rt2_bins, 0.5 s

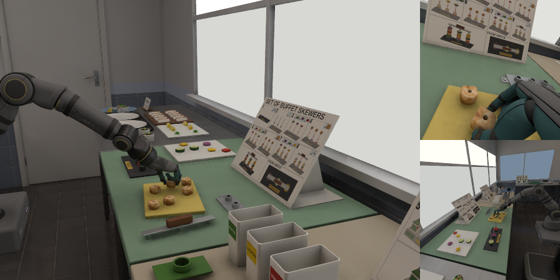R 627 -41 37, 22 36 -91, 85 -53 -1, 15, tips 13 19 104, 13 57 105, 6 37 59. Base. Camera 367 -1153 473, 32 91 -25, 94 -34 -1

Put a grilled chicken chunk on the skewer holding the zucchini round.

0 132 205 172 128 128 158 254 128 128 128 128 128 128 128 128 127 128 128 128
